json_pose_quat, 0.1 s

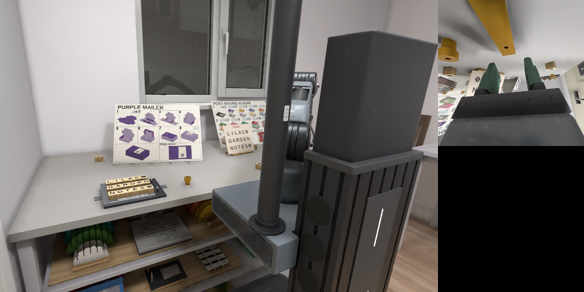R 442 -343 797, 17 52 -84, -96 29 -1, 47. Base. Camera -454 525 1119, 85 -47 -26, -48 -88 3
{"arm": {"position": [0.442, -0.343, 0.797], "rotation": [0.230, -0.571, 0.771, 0.166], "gripper": 0.047}, "base": [0.000, 0.000, 0.000]}

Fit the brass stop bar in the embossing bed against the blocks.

{"arm": {"position": [0.445, -0.356, 0.787], "rotation": [0.229, -0.568, 0.774, 0.161]}}
